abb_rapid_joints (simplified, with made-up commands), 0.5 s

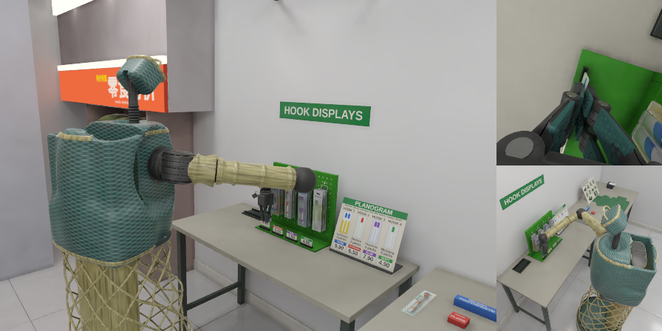R joints 80 54 84 104 79 77 -21, 722 -284 74, 2 -1 -100, 96 -29 2, 2. Torso joints 694. Base. Camera -1027 -1177 798, 85 49 -21, 50 -86 2
MoveAbsJ [79.6,54.4,83.7,104.2,78.9,76.7,-21.3], v10, fine, tool0;
g_MoveTo 2.2;
Set_torso [694.4];
Set_base [0.0,0.0,0.0];

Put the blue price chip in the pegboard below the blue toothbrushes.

MoveAbsJ [79.6,54.2,83.6,104.1,78.9,76.6,-21.2], v10, fine, tool0;
g_MoveTo 0.0;
Set_base [0.1,0.0,0.0];
